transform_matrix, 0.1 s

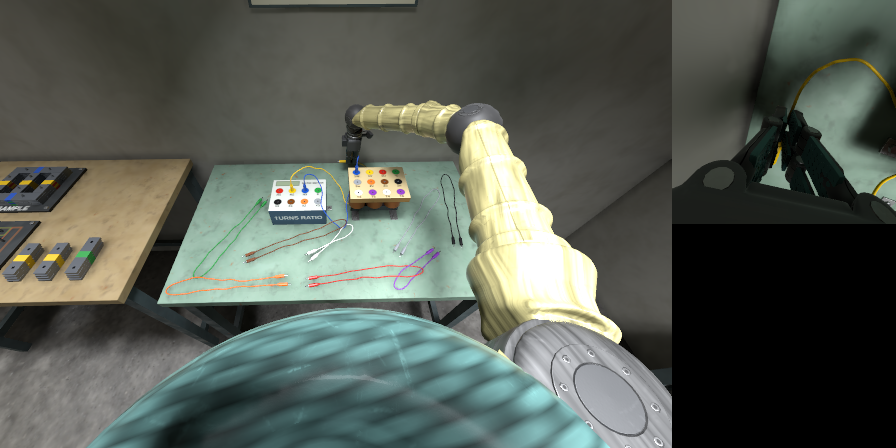R 995 -345 74, 16 -2 -99, -96 24 -16, 6. Base. Head -16 53. Camera 122 -21 808, 58 -17 -80, -28 -96 0
matrix: -0.237 -0.959 0.157 0.995 -0.971 0.237 -0.020 -0.345 -0.018 -0.157 -0.987 0.074; gripper: 0.006
base: 0.000 0.000 0.000
head: -0.279 0.924

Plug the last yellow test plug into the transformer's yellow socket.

matrix: -0.084 -0.951 0.299 0.976 -0.996 0.070 -0.056 -0.352 0.032 -0.302 -0.953 0.122; gripper: 0.000
head: -0.278 0.924
